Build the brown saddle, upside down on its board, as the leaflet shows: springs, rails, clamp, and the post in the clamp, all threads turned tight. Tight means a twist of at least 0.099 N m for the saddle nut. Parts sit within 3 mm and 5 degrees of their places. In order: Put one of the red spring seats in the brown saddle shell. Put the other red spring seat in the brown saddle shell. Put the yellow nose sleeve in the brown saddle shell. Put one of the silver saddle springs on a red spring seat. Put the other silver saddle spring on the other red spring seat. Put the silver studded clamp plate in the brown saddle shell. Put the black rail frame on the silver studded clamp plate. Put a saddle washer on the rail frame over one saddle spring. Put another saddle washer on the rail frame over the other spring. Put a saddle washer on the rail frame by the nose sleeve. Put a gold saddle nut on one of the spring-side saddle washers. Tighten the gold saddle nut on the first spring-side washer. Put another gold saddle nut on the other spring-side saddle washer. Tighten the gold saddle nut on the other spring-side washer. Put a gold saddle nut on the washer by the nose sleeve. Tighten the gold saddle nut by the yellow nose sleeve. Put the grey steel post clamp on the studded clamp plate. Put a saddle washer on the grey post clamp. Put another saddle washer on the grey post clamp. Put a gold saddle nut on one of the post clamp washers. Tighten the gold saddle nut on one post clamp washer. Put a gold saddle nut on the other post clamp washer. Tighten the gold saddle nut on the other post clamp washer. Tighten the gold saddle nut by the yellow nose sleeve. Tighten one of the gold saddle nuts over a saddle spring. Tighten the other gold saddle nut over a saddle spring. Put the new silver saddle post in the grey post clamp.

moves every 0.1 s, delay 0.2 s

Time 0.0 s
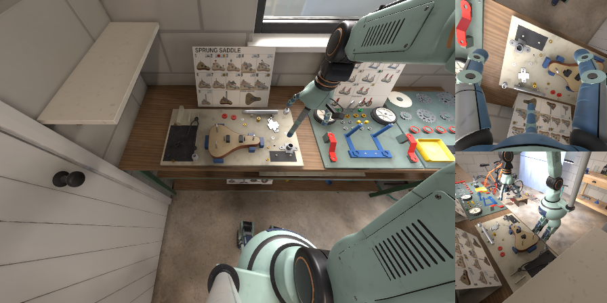C562 R565606340500600500401500517142t500418647i571541647m429541647e555508262 E510562

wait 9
R500500500500501500500t500501500i499500500m501500500
R501499497500504500500t500512500i490494500m510494500
R501497494500508500500
R502496491500512500500t500510499i491495499m509495499
R502495489500516500500t500507499i491495499m509495499
R503494488500517500500t500506500i490495500m510495500
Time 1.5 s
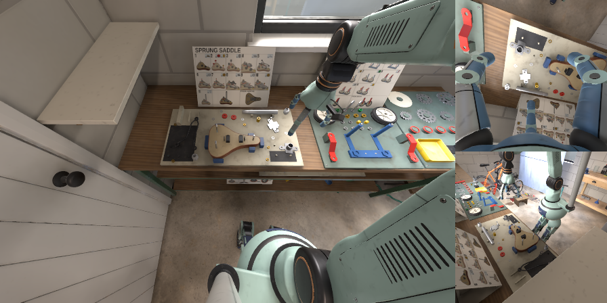C562 R565605339500600500403500525126t500429647i561535647m439535647e555508261 E510562

R503495488499516500500t500506500i496497500m504497500
R502495488499517500500t500506500i495497500m505497500
R502495489500516500500t500501500i498499500m502499500
R502496491500513500500t500504501i486492500m514492500
R502497493500510500500t500501500i499499500m501499500
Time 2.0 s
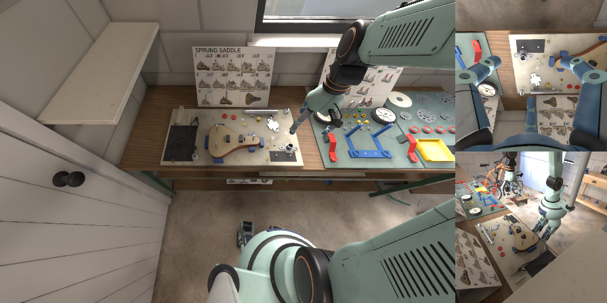C562 R567603333500600500415500552107t500438646i553530647m447530647e554506255 E510562

Rt500503500i496498500m504498500
Ri505503500m495503500
hold
Rt500501500
hold
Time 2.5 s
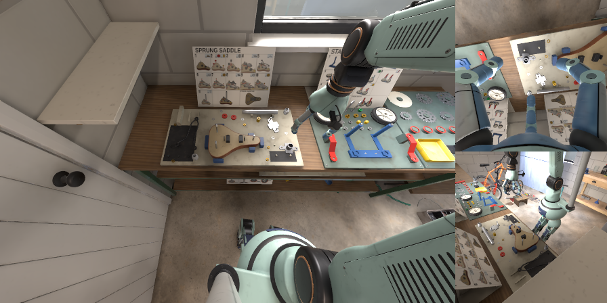C562 R567602330500600500423500564097t500441647i548528647m452528647e554505251 E510562

B502503502
B505509505
R499500501 B508515508
B511521511
B514526514
B516529516
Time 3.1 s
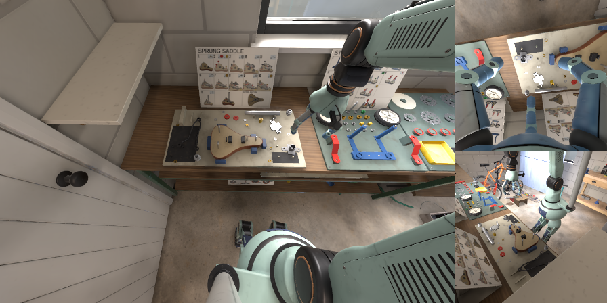C562 R567602330500600500423500564100t500442647i550529647m450529647e554505252 E510562

B518532518
B519534519
B519536519
B518535518
B518533518
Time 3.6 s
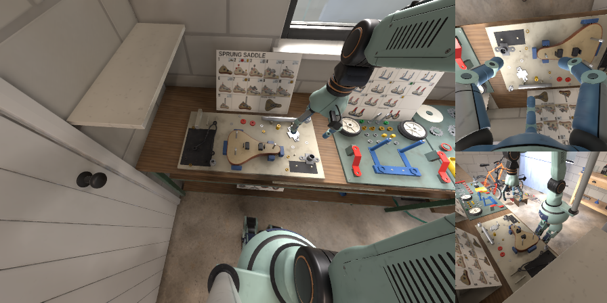C562 R567602330500600500423500564100t500442647i550529647m450529647e554505252 E510562

B517531517
B515527515
B512522512
B509517510
B506511506
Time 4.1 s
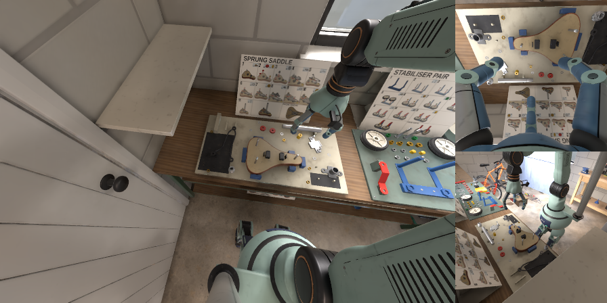C562 R567602330500600500423500564100t500442647i550529647m450529647e553505252 E510562

B503505503
hold
hold
hold
hold
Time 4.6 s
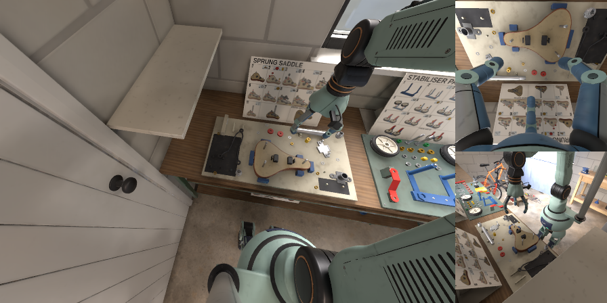C562 R567602330500600500423500564100t500442647i550529647m450529647e554505251 E510562

hold
hold
hold
E494498
E473490
E442478
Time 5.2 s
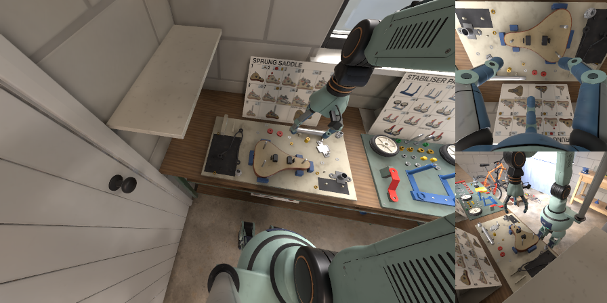C562 R567602330500600500423500564100t500442647i550529647m450529647e554505252 E510562

E412467
E398462
E406465
E434476
hold
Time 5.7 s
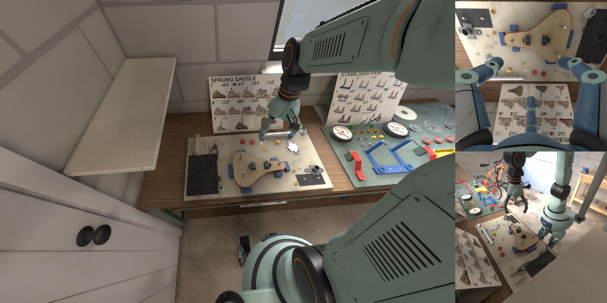C555 R535603344500600500407500537100t500442647i550529647m450529647e546507266 E492556

hold
hold
hold
hold
hold
